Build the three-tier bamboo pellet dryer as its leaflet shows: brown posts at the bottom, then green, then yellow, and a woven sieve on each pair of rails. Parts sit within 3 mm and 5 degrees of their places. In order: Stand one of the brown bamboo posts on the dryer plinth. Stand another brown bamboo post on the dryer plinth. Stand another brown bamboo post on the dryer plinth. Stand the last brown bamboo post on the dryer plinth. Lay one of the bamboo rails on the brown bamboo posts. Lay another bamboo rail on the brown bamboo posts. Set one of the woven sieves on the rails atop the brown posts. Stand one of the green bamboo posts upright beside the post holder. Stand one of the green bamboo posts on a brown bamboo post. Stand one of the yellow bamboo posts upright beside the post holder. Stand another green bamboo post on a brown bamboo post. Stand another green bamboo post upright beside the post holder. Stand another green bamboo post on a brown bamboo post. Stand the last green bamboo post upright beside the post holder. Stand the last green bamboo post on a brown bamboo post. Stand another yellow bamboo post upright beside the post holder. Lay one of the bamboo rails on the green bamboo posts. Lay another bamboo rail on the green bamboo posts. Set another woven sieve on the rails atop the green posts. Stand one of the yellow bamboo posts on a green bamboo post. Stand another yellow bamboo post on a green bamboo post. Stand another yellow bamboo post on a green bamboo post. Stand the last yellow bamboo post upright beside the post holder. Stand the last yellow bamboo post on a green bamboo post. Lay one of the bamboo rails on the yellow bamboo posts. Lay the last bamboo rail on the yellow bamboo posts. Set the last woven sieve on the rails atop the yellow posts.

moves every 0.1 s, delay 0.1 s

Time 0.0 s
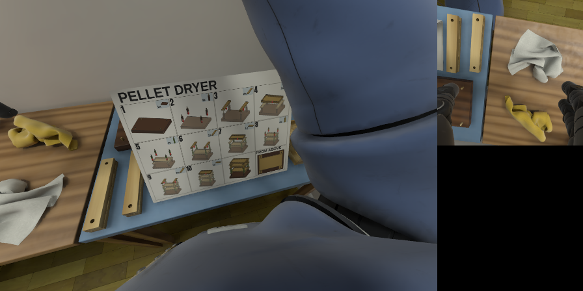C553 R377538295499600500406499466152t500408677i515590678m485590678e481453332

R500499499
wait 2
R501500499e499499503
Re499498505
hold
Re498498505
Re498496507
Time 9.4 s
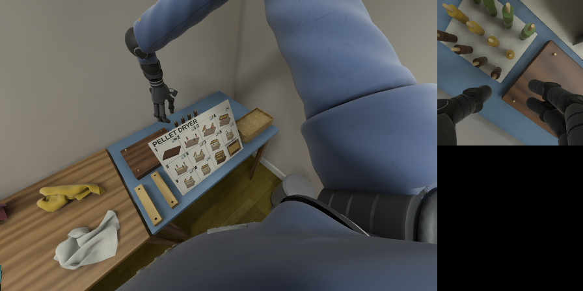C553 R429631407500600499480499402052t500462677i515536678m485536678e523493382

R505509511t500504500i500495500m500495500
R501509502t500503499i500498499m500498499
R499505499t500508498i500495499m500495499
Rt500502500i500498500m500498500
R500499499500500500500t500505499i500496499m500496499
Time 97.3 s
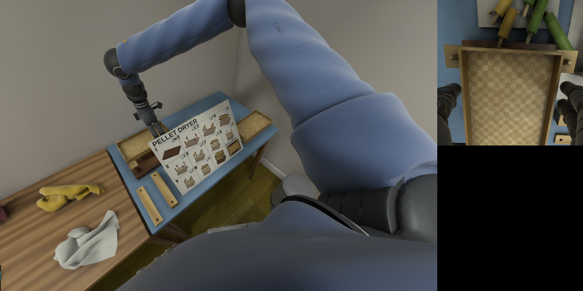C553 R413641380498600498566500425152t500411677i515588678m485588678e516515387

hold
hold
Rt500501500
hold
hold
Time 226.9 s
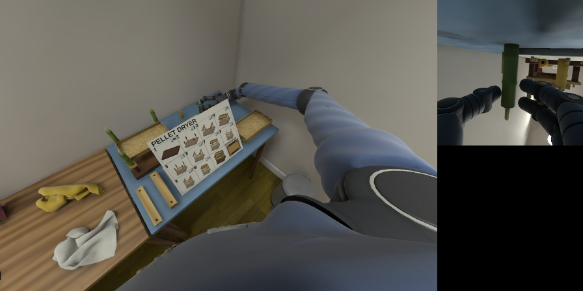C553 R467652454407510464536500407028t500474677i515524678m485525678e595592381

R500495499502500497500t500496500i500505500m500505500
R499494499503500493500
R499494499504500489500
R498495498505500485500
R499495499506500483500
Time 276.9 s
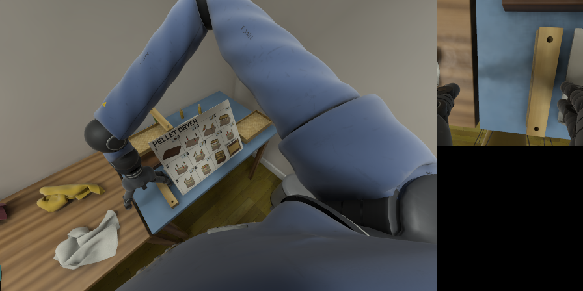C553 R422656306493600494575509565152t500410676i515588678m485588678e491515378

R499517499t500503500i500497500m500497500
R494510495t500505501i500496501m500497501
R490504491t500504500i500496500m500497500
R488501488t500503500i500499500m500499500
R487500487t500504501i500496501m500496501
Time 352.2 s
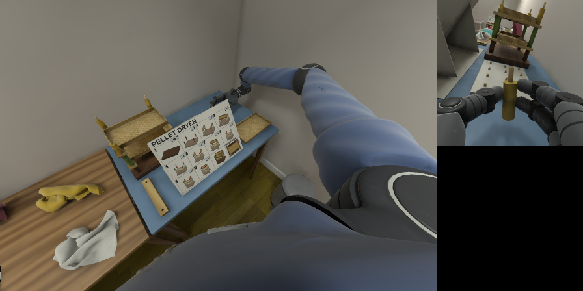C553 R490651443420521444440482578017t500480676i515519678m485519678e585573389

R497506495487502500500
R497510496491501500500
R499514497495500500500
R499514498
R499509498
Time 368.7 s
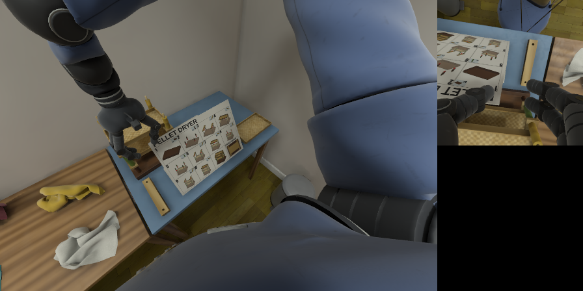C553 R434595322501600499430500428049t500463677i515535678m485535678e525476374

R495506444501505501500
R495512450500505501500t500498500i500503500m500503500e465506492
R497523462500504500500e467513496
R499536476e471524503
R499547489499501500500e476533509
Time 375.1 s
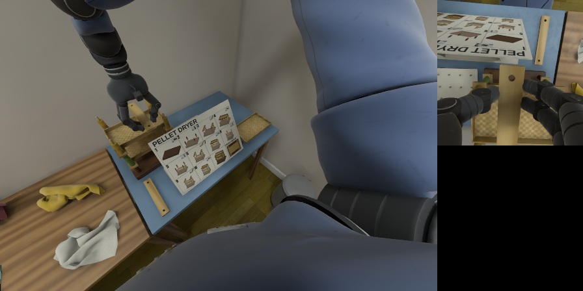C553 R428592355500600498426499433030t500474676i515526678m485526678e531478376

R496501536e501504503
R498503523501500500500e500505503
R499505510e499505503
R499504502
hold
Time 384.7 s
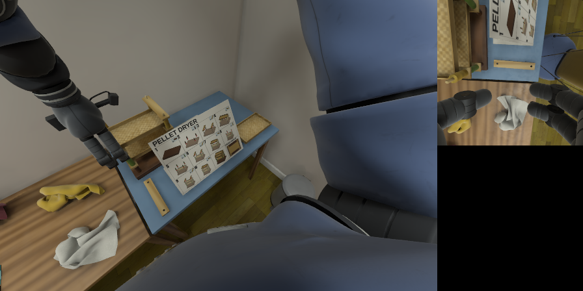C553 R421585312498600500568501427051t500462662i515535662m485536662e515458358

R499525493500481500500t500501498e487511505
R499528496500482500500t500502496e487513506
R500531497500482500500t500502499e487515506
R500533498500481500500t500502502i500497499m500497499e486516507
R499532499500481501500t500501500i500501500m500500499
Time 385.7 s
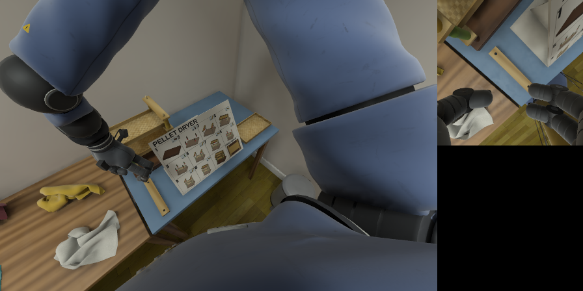C553 R421619309499600499599501490047t500464659i515534660m485534660e498474362

R500532499500481500500
R500532499501482501500
R500533498501482501500
R500532498500482500500e484519502
R499532498500482500500e484519502
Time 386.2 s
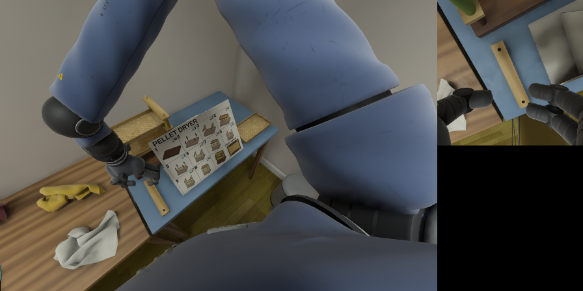C553 R421638309500600499597500525047t500465659i515534660m485534660e489484363

R499532499500482500500e484520502
R500533499500481500500
R500531499501482501500
R500527498501484501500
R500522499500487500500e493520504
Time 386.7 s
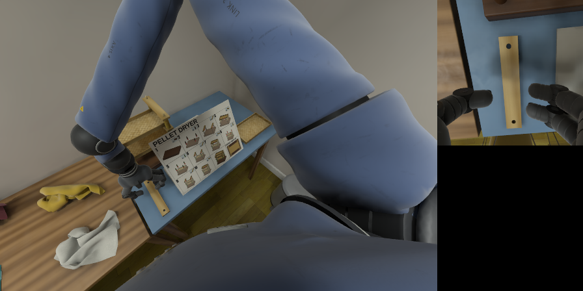C553 R421656309500600500582500557047t500465659i515534660m485534660e479495364

R500517499500492500500e501528512
R501516499e503530514
R500511499e501520509
R500505499e500507503
Re500502501
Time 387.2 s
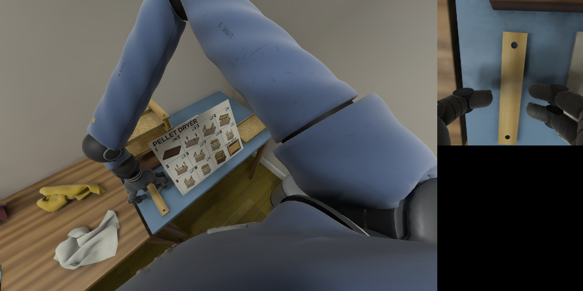C553 R421665309500600499576500565047t500465659i515534660m485534660e478507367

hold
hold
hold
hold
R499499500
hold
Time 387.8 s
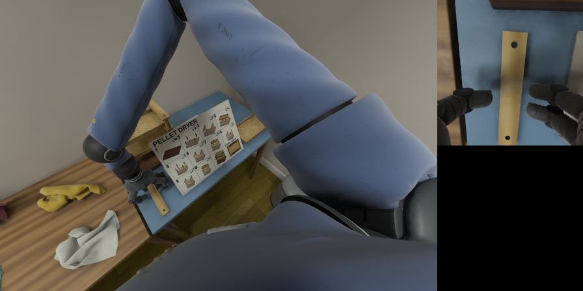C553 R421665309500600500576500565047t500465659i515534660m485534660e477507367

R500499499
hold
hold
R500506500
R501513501500501500500e503523509
R501514500e507528513
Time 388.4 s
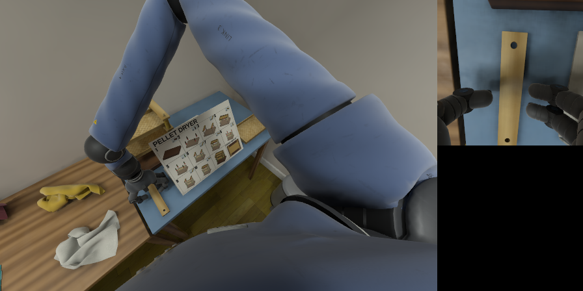C553 R421667310500600500576500565047t500465659i515534660m485534660e477508368

R500511499t500503499i500496500m500496500e506525511
R500507499t500504499i500495500
Rt500504500m500496501
Rt500506500i500495500m500496500
Ri500495500m500495500
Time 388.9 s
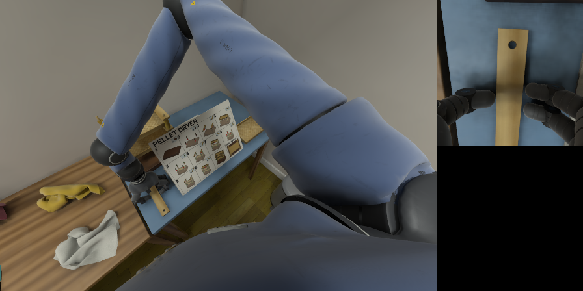C553 R422671310500600499577500564039t500468658i515529660m485530660e479517371

Rt500504500i500495500m500495500
Rt500498500i500500501m500495500
Rt500501499i500498499m500499499
Rt500506497i500495498m500496498
R499498499t500512495i500490496m500492496
R499491499t500512495i500490496m500491496
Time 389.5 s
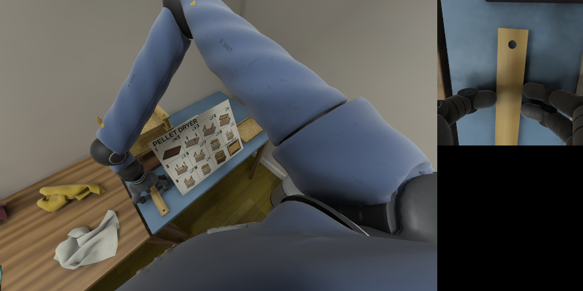C553 R422671310500600500577500564032t500471658i515526660m485526660e479517372

R500482499t500512495i500489496m500489496
R500470499t500513495
R500460499t500514494i500489497
R500453499t500514493
R500449500e518461495
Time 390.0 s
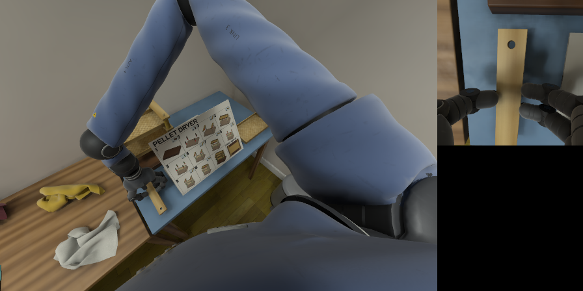C553 R422659310500600500577500564029t500473659i515524659m485524659e483508371

R500447500e519459493
R499447499
R499446499
R499447500
R499447499e521465490
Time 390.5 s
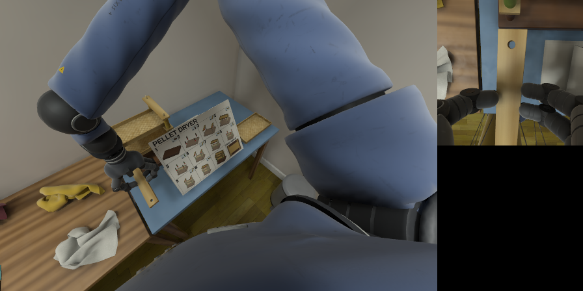C553 R422630310500600500577500564028t500473659i515524660m485524659e493487368

R498447499e521465489
R498448500e522468489
R497451503
R492460511499500500500
R484471520498500501500
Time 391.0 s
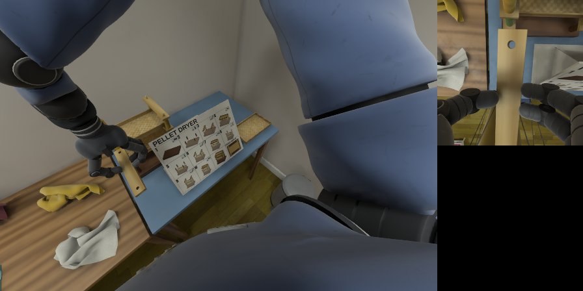C553 R421605311500600500577500564028t500473659i515524660m485524659e505468362

R477484532498499502500
R473494540498499503500
R471499543497499503500e504510509
R470499543497499504500
R470498543498499504500
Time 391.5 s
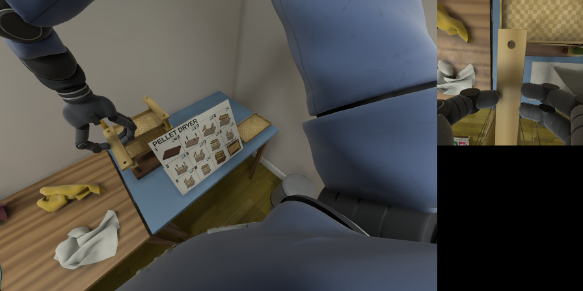C553 R409594329496600495576506565028t500473659i515524660m485524659e510469364

R471499543498499504500
R471499542498499504500
R472499542498500504500
R475500535499500504500
R480502527500500503500
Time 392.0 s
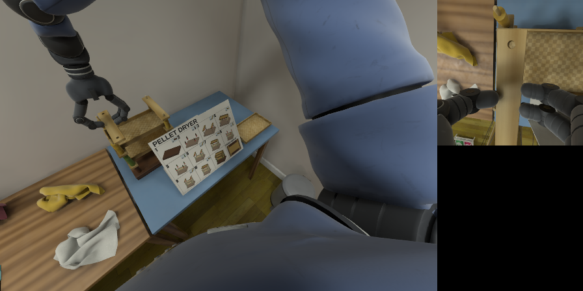C553 R393593352490599489574515566028t500473659i515524660m485524659e508475368

R488504516500500502500
R494506506
R498504501
Rt500514491i500490496m500491497
hold
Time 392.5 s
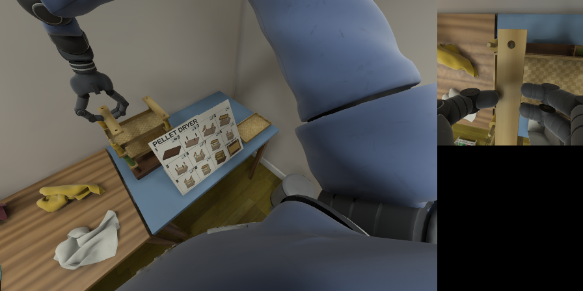C553 R387596361487598488573518566028t500473659i515523660m485524659e505479369

hold
hold
hold
R499499497e498499499
hold
R499499498
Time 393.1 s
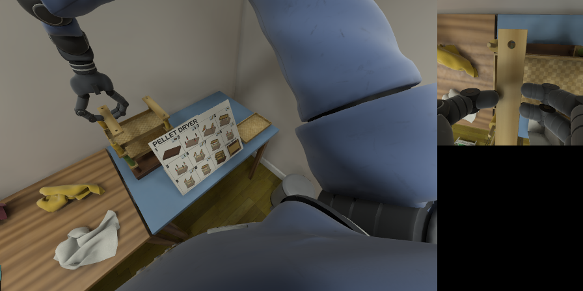C553 R387596361487598488573518566028t500473659i515524660m485524660e505479369

hold
hold
R495500495
R490501490500499501500
R487501487
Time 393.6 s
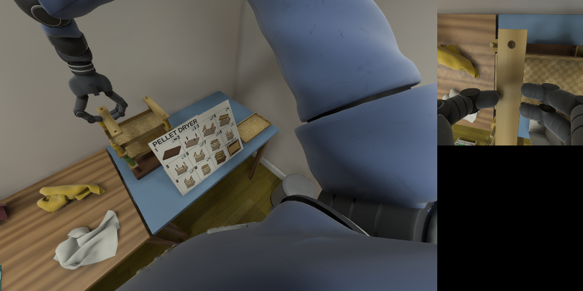C553 R386596359487598488573518566028t500473659i515524660m485524660e504479368

R486501487
R488502489
R491503492
R495501495
hold
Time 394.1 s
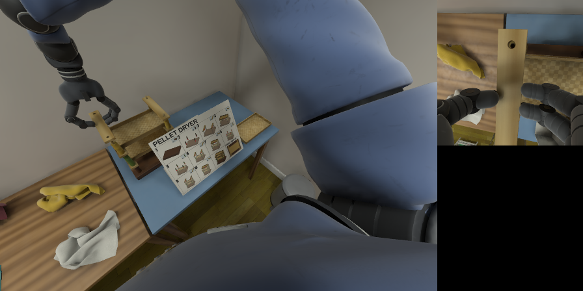C553 R380598355486598488573518566028t500473659i515524660m485524660e499481367

R500498499
hold
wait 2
R499500498
R500502498500499500500
R500504499
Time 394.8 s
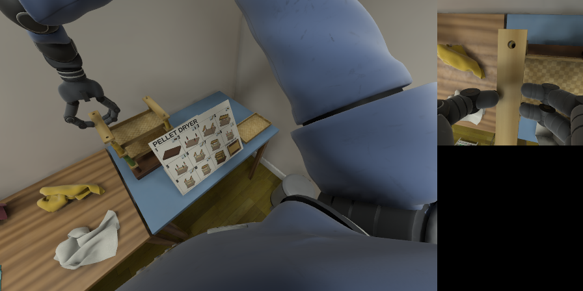C553 R380598354486598488573519566028t500473659i515524660m485524660e499481367

R500504499
R499504499
R499504498
R500504498
R500504498
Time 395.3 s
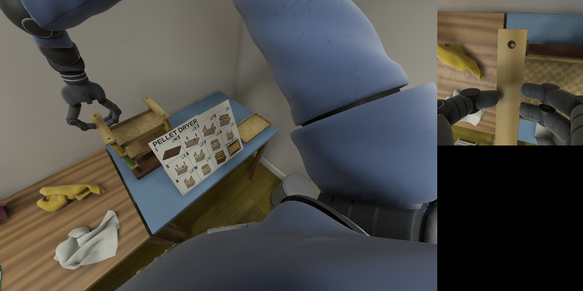C553 R380601354486598488572519567028t500473659i515524660m485524660e498482368

R500504499
R500505499
R499505499
R499504498
R500503498
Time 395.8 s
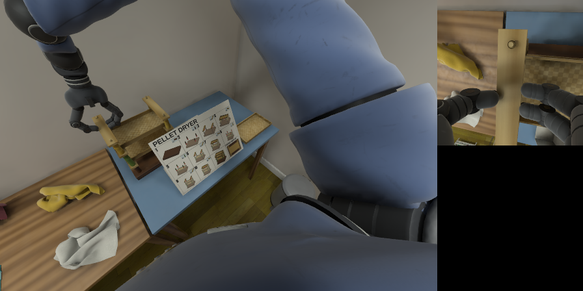C553 R380604354486598487572519567028t500473659i515524660m485524660e498484368

R500503499
R499503499
hold
Rt500515491i500491497m500492498
R499499499
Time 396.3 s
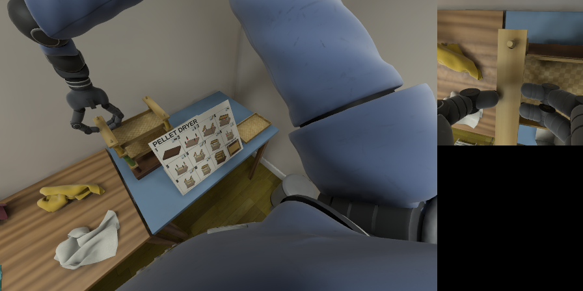C553 R380605355486598488572519567028t500473659i515524660m485524659e497485369

hold
hold
hold
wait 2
Rt500508496i500495499m500495499
R500499499t500501500i500499500m500499500
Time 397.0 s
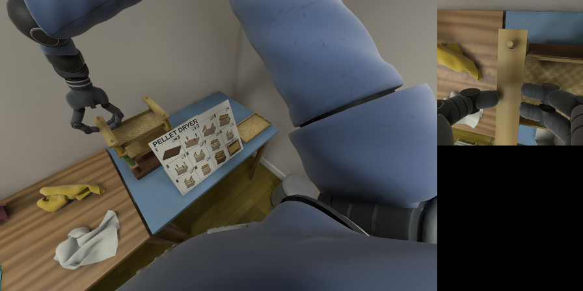C553 R380605354486598488572519567028t500473659i515524660m485524660e497485369

Rt500498500i500501500m500502500
Rt500497500i500503500m500503500
R499499498t500496499i500505500m500505500
Rt500493500i500509500m500508500
Rm500507500
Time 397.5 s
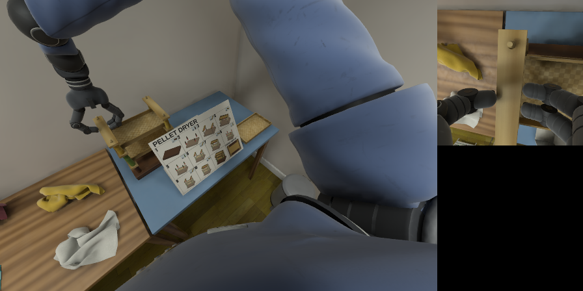C553 R380605354486598488572519567035t500469659i515527660m485527660e498485369

hold
R500497499t500499500
R502488500500501500500
R505479501500502500500t500498502i500503502m500503502
R517471505500504499500
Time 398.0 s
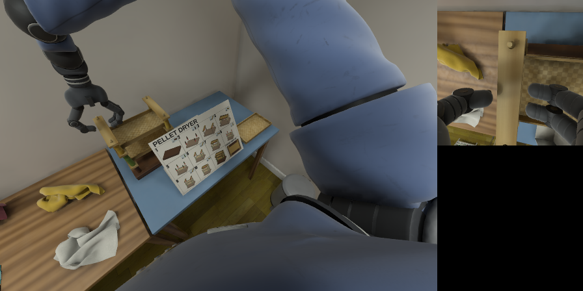C553 R381602355486598488573519566046t500465659i515534661m485533660e499484368

R530470510499507498500t500497503i500504505m500505505
R540475515499510497500t500497505i500504506m500505506
R547483518499512497500
R549491518499513497500t500495509i500504507m500503507
R550495519499513497500t500497504i500502503m500502503
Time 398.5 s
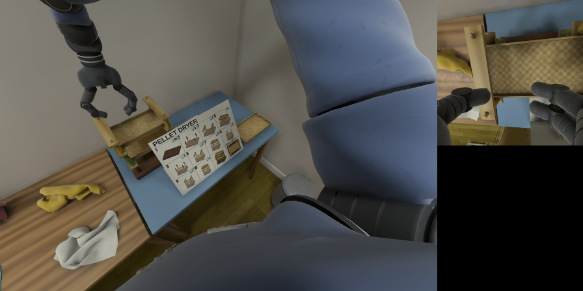C553 R400590363487599489583517553057t500460665i515539668m485540667e516477371

R549499518499512496500t500494509i500506509m500506509e541498507
R549501518499512496500t500498502i500502503m500502503e540499506
R550501518500513496500t500492506i500507506m500507507e542501506
R550501518500513497500t500499501i500501502m500501502e543503505
R550501519500513497500t500492503i500508503m500508503e543503503
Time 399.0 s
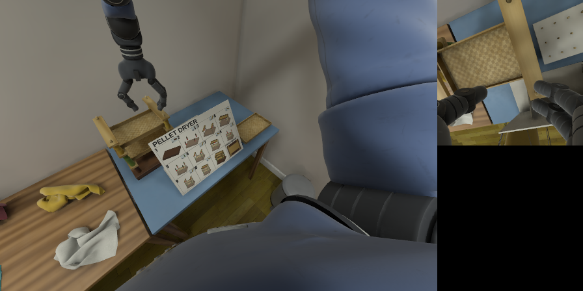C553 R428590374489599491594513531073t500452675i515547676m485547676e541476376

R550501519500513497500t500496501i500504501m500504501e542504502
R549501518500512497500t500491501i500509501m500508501e541504501
R549501518500512497500t500497500i500503500m500503500e540505499
R549502518500513496500t500492500i500508500m500508500e540505498
R549501518500513497500t500497500i500503500m500504500e539506496
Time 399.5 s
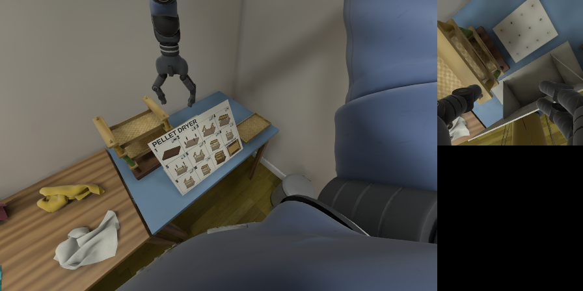C553 R455591385491599493599510507088t500444676i515554678m485554678e566477376

R549501518500513497500t500492500i500508500m500508500e540506495
R549501518500513497500t500497500i500503500m500503500e539506494
R549501518501512497500t500491500i500509500m500508500e538506493
R549501518501512497500t500497500i500503500m500502500e537508492
R549501518500513497500t500491500i500509500m500509500e537509491
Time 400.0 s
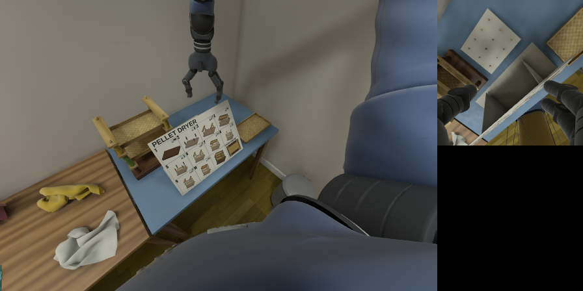C553 R482593396493600495598506482105t500435676i515563678m485563678e588480373

R549501518500513497500t500499500i500502500m500502500e536508490
R549500518501513497500t500491500i500509500m500509500e535508489
R549501518501513497500t500499500i500501500m500502500e534510489
R549501518501513498500t500490500i500509500m500509500e533511489
R549501518501512498500t500498500i500502500m500502500e531510488
